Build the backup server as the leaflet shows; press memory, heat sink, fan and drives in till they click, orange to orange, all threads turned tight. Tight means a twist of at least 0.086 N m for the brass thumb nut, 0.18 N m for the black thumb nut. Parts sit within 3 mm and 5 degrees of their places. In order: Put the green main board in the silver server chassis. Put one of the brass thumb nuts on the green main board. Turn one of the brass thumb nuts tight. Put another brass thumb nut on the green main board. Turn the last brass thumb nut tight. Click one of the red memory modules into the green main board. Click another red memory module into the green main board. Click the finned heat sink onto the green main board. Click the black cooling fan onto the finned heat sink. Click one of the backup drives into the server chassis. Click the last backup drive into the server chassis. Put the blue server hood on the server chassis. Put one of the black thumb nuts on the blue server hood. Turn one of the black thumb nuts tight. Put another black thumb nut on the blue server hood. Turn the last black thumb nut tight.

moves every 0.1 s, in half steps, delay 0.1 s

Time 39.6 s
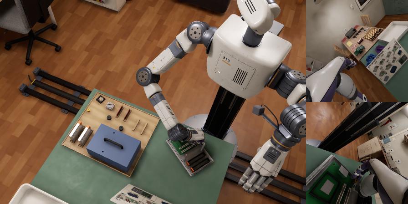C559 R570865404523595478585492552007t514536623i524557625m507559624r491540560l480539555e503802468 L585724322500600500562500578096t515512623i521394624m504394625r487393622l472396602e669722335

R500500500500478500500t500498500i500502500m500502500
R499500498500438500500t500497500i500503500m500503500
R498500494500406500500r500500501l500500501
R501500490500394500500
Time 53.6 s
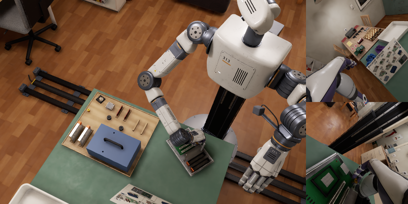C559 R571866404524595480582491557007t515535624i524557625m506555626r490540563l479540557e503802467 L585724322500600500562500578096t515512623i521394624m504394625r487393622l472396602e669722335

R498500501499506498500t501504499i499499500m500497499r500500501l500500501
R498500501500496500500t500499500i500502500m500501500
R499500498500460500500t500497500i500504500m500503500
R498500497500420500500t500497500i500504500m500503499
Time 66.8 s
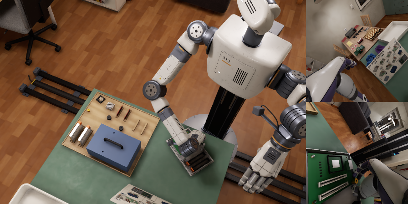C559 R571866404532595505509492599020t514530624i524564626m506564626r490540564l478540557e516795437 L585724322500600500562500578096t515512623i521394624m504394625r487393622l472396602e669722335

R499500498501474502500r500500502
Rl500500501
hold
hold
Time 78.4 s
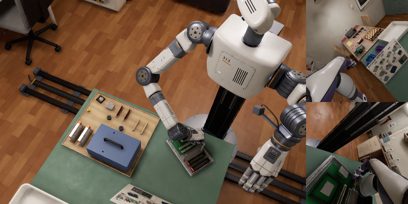C559 R570866405523595478585492552007t513535624i524555625m506558625r490540560l479539555e503802468 L585724322500600500562500578096t515512623i521394624m504394625r487393622l472396602e669722335

R498500497500438500500t500496500i500504500m500504500
R498500494500406500500m500504499l500500501
R499500491500394500500i500503500e541476379
R502500492503392501500t501500500i500504500r500500501l500500501e552472381
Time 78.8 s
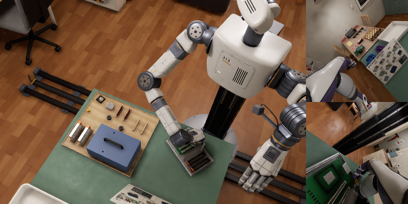C559 R570866405529595487560492579014t513531624i524559625m506561625r490540562l479539556e506800456 L585724322500600500562500578096t515512623i521394624m504394625r487393622l472396602e669722335

R503500493501394502500t501500500m500501501r500500502l500500502
R503498493501416502500t502500500i500503500
R501498497501454502500t501499500m501501501r500500502
Rl500500502
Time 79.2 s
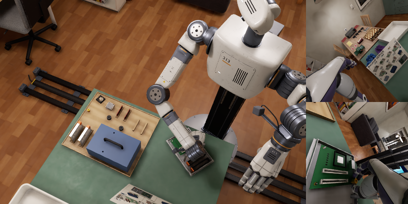C559 R571866404530595511491491599017t514531624i524563625m506563625r490540564l478539558e518795434 L585724322500600500562500578096t515512623i521394624m504394625r487393622l472396602e669722335

Rr500500502
Ri499500500r500501501
Rt501504500i499495500m500494500r500501501l501500500
hold
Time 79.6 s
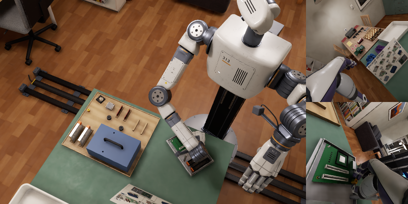C559 R570866404530595512488491599018t514530624i524563625m507563626r490540566l478539560e518795434 L585724322500600500562500578096t515512623i521394624m504394625r487393622l472396602e669722335

R502502499i500495500m500494500
Rt500499501i500494500
R500500500500508500500t500499500i500499500
R498500501500542500500t500507498i499497498m499496497r500500499l500500499
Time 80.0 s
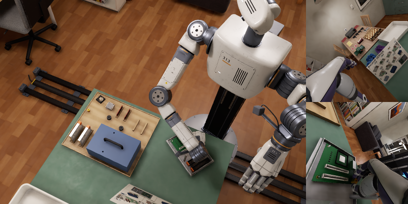C559 R571866404530595512489491599011t515532625i524558626m507558626r490540566l479539559e518795434 L585724322500600500562500578096t515512623i521394624m504394625r487393622l472396602e669722335

R498502504500582500500t501514495i499494497m499493496r500500497l500500497e451518572
R497502507499602498500t502517494i498492496m499491495
R498500508499606498500t502513496i499493498m500493497r500500497
R500498507499606498500t502514496i498492498m500492497r500500497l501501498
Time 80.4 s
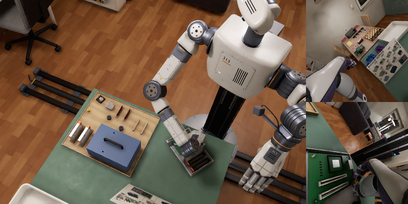C559 R570866404531595494544491590007t514535623i524557625m506557625r490540563l479539557e508799452 L585724322500600500562500578096t515512623i521394624m504394625r487393622l472396602e669722335

R500498507500598500500i499493498l501501498e462514615
R500498504500564500500t503514495r500500497l501501498
R499500503t502510497i499495498m499494497
R498500501499504498500t501504499i499499500m500498499r500500501l500500501
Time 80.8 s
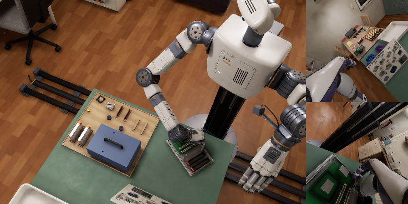C559 R570866405523595478584492553007t514535624i524556625m507557626r490540560l479540555e503801467 L585724322500600500562500578096t515512623i521394624m504394625r487393622l472396602e669722335

R498500501500494500500t500499500i500502500m500501500
R499500498500460500500t501497500i500504500m500503500
R498500497500420500500t501496500i500504500m500504500
R497500492500398500500
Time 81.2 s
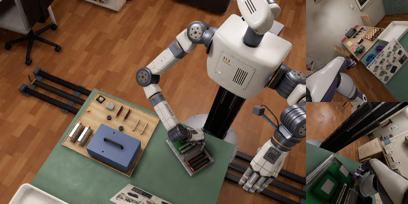C559 R570866405525595480579492561011t513533624i524558625m506559626r491540561l479540556e503801464 L585724322500600500562500578096t515512623i521394624m504394625r487393622l472396602e669722335

R501500490501394502500t501505500i500496500m500499499r500500505l500499504
R503500491501394502500t501505500m500499499e555470386
R503500493501400502500i500495500
R501498497501434502500i499498500m500499500
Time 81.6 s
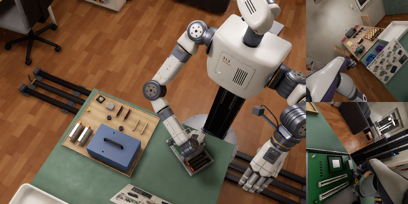C559 R570866404532595505509492599010t515534624i524558626m506560625r491540566l479539559e516795437 L585724322500600500562500578096t515512623i521394624m504394625r487393622l472396602e669722335

R502500499501480502500t500508498i499495498m500496499r499500498l500500499
R499500503500536500500t500514495i498492497m500493498r500500497l500500497
R500500507500580500500t500516494i498491496m500492497l501500497
R498500508500602500500t500516494i498490496r500500497
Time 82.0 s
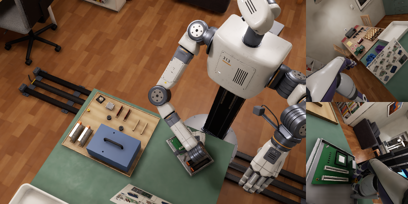C559 R570866404531595506508491599007t515536624i524558626m506559625r490540564l479539558e513797441 L585724321500600500562500578096t515512623i521394624m504394625r487393622l472396602e669722335

R501500509499606498500m499493497r500500497l501501498e445520610
R503500508499608498500t503516494i499492497l500500498
R503498508499600498500r500500497l500500498
R502498506499564498500i498493498r500500497l500500498
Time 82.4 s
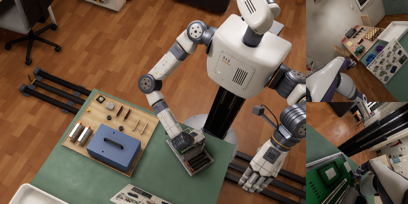C559 R570866404527595483573491567006t513536624i524556625m506558625r490540561l479540555e504801464 L585724322500600500562500578096t515512623i521394624m504394625r487393622l472396602e669722335

Rt503512496i498495498m500495498r500500498
R500500500500504500500t501504499i499498499m500498499r500500501l500500501
R500498500500492500500t500499500i501501500m500501500
R499498498500458500500t500497500i501503500m500503500
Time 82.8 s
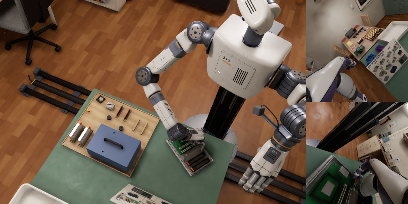C559 R570866405523595478585491552008t513535624i524557625m506559625r491540560l479540554e503801467 L585724322500600500562500578096t515512623i521394624m504394625r487393622l472396602e669722335

R500500496500420500500t500496500i500504500m500504500
R500500493500398500500i500503500
R501500490500394500500t501500500i499496500m501496500r500500505l500499505
R502500492501394502500t502500500i500496500m501496500e555470386
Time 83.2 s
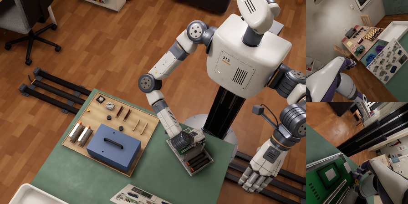C559 R570866405531595490552491585015t513531624i524560625m506562625r491540561l479540555e507799453 L585724322500600500562500578096t515512623i521394624m504394625r487393622l472396602e669722335

R503500493501400502500i500496500m500495500
R501500494499434503500i500501500m500495500
R499500498501478502500m500495500
R497500502500536500500i499498500m500499500
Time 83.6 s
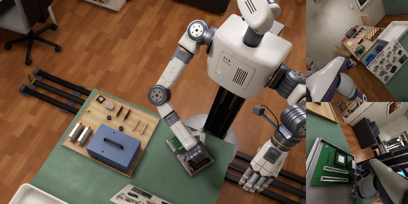C559 R571866404530595511490491599012t515531624i524559626m506557626r491540566l478539560e518795434 L586724322500600500562500578096t515512623i521394624m504394625r487393622l472396602e669722335

R496500505500580500500t500506499i499495499m500498498r500500499l500500499
R497500507498604501500t501512497i498492498m499495497r500500497l501500497
R500500507500608500500t501516495i498491497m499492496e443522611
R500500507500608500500i498492497r500500497l501501497
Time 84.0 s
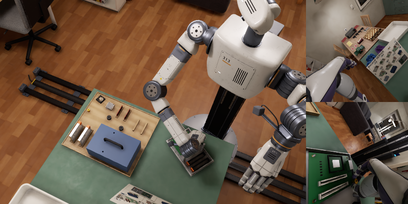C559 R570866404531595494543492590008t515534624i524556626m506557625r491540564l479539558e508799452 L585724322500600500562500578096t515512623i521394624m504394625r487393622l472396602e669722335

R502500506499602498500t502515495i499491497m500491496r500500497l501501497
R500498504499566498500
Rt502511497i499493498m500494497
Rt501504499i499499499m499498499r500500501l500500501
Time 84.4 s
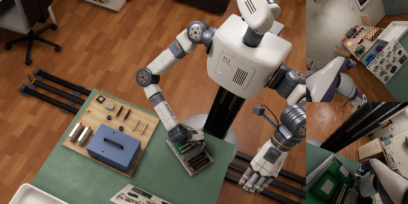C559 R570866405523595478584492553006t514534624i524555625m506557625r491540561l480540555e503802467 L585724322500600500562500578096t515512623i521394624m504394625r487393622l472396602e669722335

R497500499500496500500t500499500i500502500m499501500
R497500499500460500500t500497500i500504500m500503500
R498500497500420500500t500496500i500504500m500503499r500500501
R499500491500398500500i499503500
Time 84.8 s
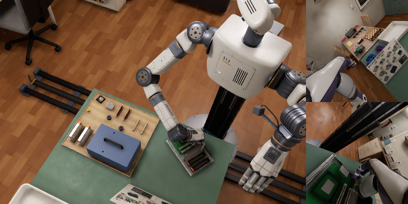C559 R570866405527595482573492567012t514532624i524558625m505559626r491540562l479540556e505801459 L585724322500600500562500578096t515512623i521394624m504394625r487393622l472396602e669722335

R501500490500394500500t501504501i500495500m501499500r499500504l500499504e548472379
R502500492501394502500t501504501i500495500m501501500
R503500493501400502500t501505500i500495500
R502500496501434502500t501502500i499498500m500499500
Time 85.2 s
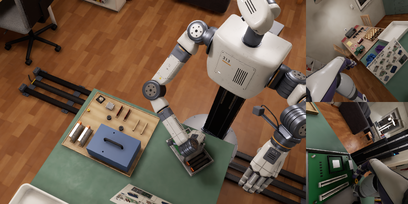C559 R570866404532595502518492598011t514533625i524557626m506560625r490540565l479539559e513796441 L585724321500600500562500578096t515512623i521394624m504394625r487393622l472396602e669722335

R502500499501480502500t501507498i499495498m500496499r500501499l500500499
R499500503500536500500t500513496i498491497m499493498r500500497l501500497
R500500507500580500500t501518494i498489496m499492497
R498500508500602500500t500512496i498492497m500496498r500500497e441522597
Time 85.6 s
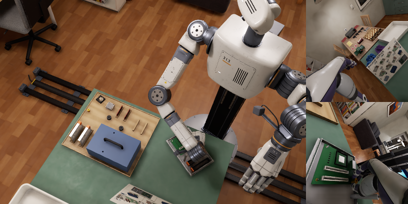C559 R571866404531595508499491600008t515535624i524557626m506558625r490540565l479539559e516795437 L585724322500600500562500578096t515512623i521394624m504394625r487393622l472396602e669722335

R501500509500606500500t502512496r500500497l501500497
R503500508500608500500t503514495i498493497m500496498
R503498508499600498500t504516494m500494497r500500497
R500498504499564498500t505517494i498493497r500501497l500500498
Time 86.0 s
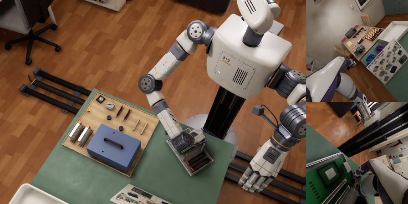C559 R570866405526595484573491568006t512535624i524555625m506558624r490540561l479539555e504801464 L585724322500600500562500578096t515512623i521394624m504394625r487393622l472396602e669722335

Rt504513496i498494498m500495498r500500498
Rt502504499i499498499m500498499r500500501l501500500
R500498500498494501500t500499500i500501500m500501500l500500501
R499498498498460501500t500496500i500503500m500503500
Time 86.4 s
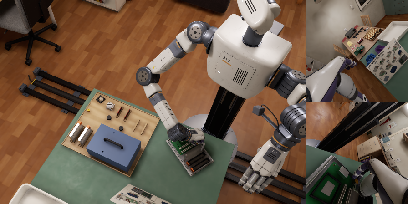C559 R570866405523595479585491553007t512535624i524555625m507559625r490540560l479539554e503802467 L585724322500600500562500578096t515512623i521394624m504394625r487393622l472396602e669722335

R500500496500420500500t501495500i500505500m500504500l500500501e519482404
R500500493500398500500i500504500
R499500491500400500500m500501500
R501500494503436501500t501500500i500504500r500500502l500500502
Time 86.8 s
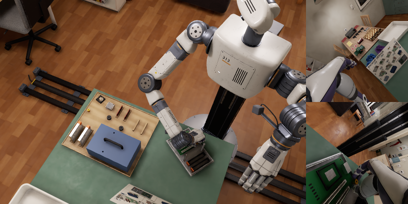C559 R570866405531595490552492585016t512530624i524559625m507563625r490540561l479539555e507799452 L585724322500600500562500578096t515512623i521394624m504394625r487393622l472396602e669722335

R500500500503472501500t502500500l500500503
R498500501m500501500r500500502
Rr500500502
Rt501500500r500500502l500500502
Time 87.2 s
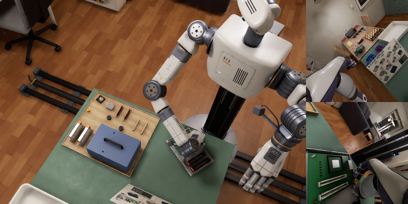C559 R570866404532595500526491596018t514530624i524563625m507563625r490540563l479539558e512797443 L585724322500600500562500578096t515512623i521394624m504394625r487393622l472396602e669722335

Rt501504500i500496500m500496500r500500503
R502500499498500501500
Ri500495500
Rt500503500i500495500m500496500
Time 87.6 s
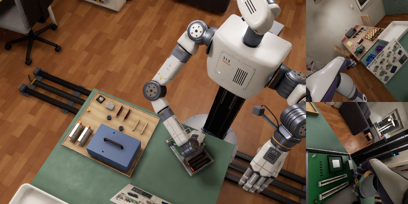C559 R571866404532595500526492596012t515533624i524560625m507560625r490540566l478539559e512797444 L585724322500600500562500578096t515512623i521394624m504394625r487393622l472396602e669722335

R498500501500524500500t500499500i500495500m500496500
R499500503500564500500i499500500m500496500
R499500506500594500500t501504499i499497499m499499499e455516600
R500500507499604498500t501512497i498494498m499496498r500501498l501501498
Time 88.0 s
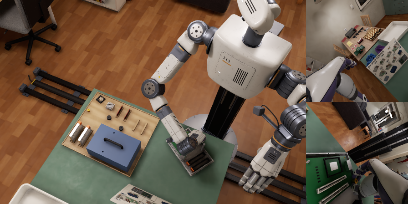C559 R571866404530595491552492585011t515532624i524558626m507558626r490540566l478539560e506800455 L585724322500600500562500578096t515512623i521394624m504394625r487393622l472396602e669722335

R500500504499584498500t502518494i498491497m499493496r500500497
R501498502499542498500t502517494m500491496l501501497
Rt502508498i499497499m500496498r500499500l500499500
R502498499500502500500t502499500i500501500m500499500r500500502l500499502
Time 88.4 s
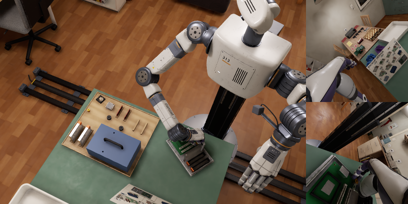C559 R570866405523595478585492553007t513535623i523556625m506558625r490540563l479540557e503801467 L585724322500600500562500578096t515512623i521394624m504394625r487393622l472396602e669722335

R501498497500480500500t502497500i500503500m500502500l500500502
R500500496500440500500t501495500i500505500m500504500l500500501
R497500492500406500500i500504500
R499500491500394500500t500498500
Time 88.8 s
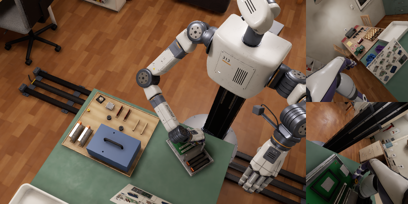C559 R570866405528595485568492573014t514531624i523560625m506561625r490540565l479539559e506800456 L585724322500600500562500578096t515512623i521394624m504394625r487393622l472396602e669722335

R502500492501392502500t501500500i500503500m500502500e553472383
R503500493501392502500m500501500
R501500494501416502500
R499500498501456502500t500500501l500500501
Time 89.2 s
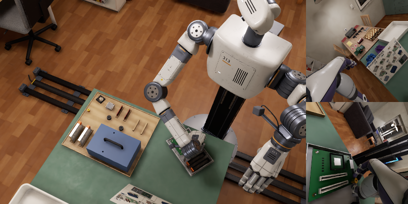C559 R571866404531595507500492600018t515530624i523563625m506564625r490540565l479539559e517795435 L585724322500600500562500578096t515512623i521394624m504394625r487393622l472396602e669722335

hold
R498500501
hold
Rt500506500i500495500m500495500
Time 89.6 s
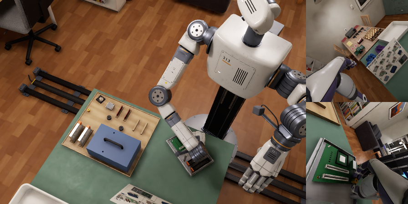C559 R570866404530595511489492599018t515530625i523563625m506564625r490540566l479539560e518794434 L585724322500600500562500578096t515512623i521394624m504394625r487393622l472396602e669722335

hold
Rt500506500i500495500m500495500
R500500500502498499500t500501500i500495500m500495500
Rt500503499i500499500m500499500
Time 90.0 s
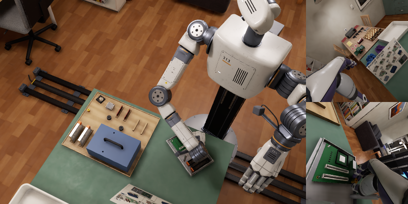C559 R571866404530595511489492599010t515534625i524559626m506559626r490540566l479539560e518794434 L585724322500600500562500578096t515512623i521394624m504394625r487393622l472396602e669722335

Rt501511496i499496498m500496497r500500499l500500499
R500500500500508500500t502520493i498493497m499493496r500500497l501500497
R499500503500550500500t503525490i498489496m499490495
R497500507500588500500t502523491i498489496r500500497l501501497e446518575
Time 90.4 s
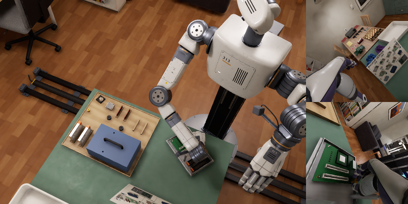C559 R571866404530595510494491599007t515536624i524559625m506558625r491540564l479539558e516796437 L585724322500600500562500578096t515512623i521394624m504394625r487393622l472396602e669722335

R497498507500572500500r500500497l501501497
Rt504522491m500490495
Rt506522491r500500497l500500498
R502498499500500500500t507523491i498492497r499500497l500500498
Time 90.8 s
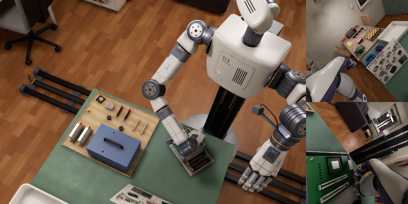C559 R570866404532595498532491594006t512536624i524556625m506558625r491540561l479540555e511797445 L585724322500600500562500578096t515512623i521394624m504394625r487393622l472396602e669722335

hold
R499498503499526498500i498491496r500501498l500501498
R502500506499574498500
R500498507500584500500
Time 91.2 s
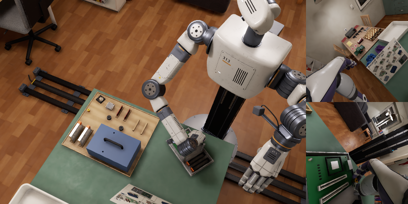C559 R570866404531595494545491589006t513537624i524557625m506558625r490540558l479540553e507799452 L585724322500600500562500578096t515512623i521394624m504394625r487393622l472396602e669722335

R500498504500548500500t507523491r499501499l500501499
R501498502
R500498500500502500500
Rt510523491i498492497r500502499
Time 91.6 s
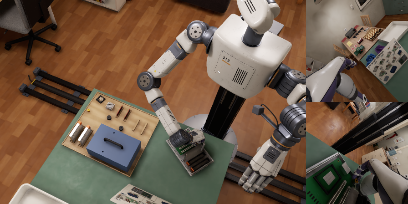C559 R570866404527595485570491571006t512537624i524556624m506558625r490541557l478541552e505800459 L585724322500600500562500578096t515512623i521394624m504394625r487393622l472396602e669722335

Rt508518494i498494498m499491496r500501499
Rt502506499i499498500m500497499r500500499
Rt499499500i500501500m500501500r500499501
Rt500497500i500503500m500503500r500499501
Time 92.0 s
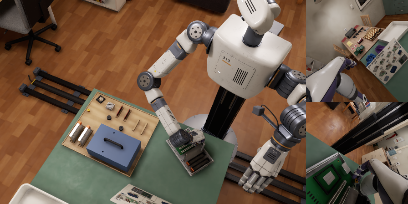C559 R570866404528595485570491571007t511535625i524557625m506559625r490542556l478542551e505800459 L585724322500600500562500578096t515512623i521394624m504394625r487393622l472396602e669722335

R502500499500492500500t500496500i500505500m500505500
R501500497500452500500i500504500
R500500493500406500500t500498500m500502500
R501500490500380500500t502498500r500500503l500499501e558470372
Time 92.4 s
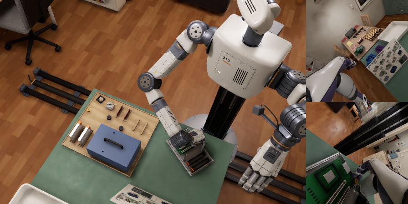C559 R570866405529595488560491580015t511532625i524561625m506563625r490541557l478542551e506800455 L585724322500600500562500578096t515512623i521394624m504394625r487393622l472396602e669722335

R502500489501382502500t503498500r500499504l501498506e564466385
R501498494501424502500t503499500i500501501
R500498500501468502500r500499506l500499503
Rr500500504l500500502
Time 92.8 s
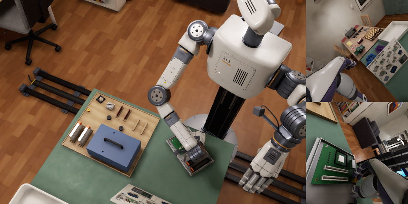C559 R571866404530595511490491599018t514530625i524563625m506563625r490540561l479539557e518794434 L586724321500600500562500578096t515512623i521394624m504394625r487393622l472396602e669722335

Rl500500502
Ri500501500r500500502
Rt501506500i500494500m500495500r500500502l500500502
hold
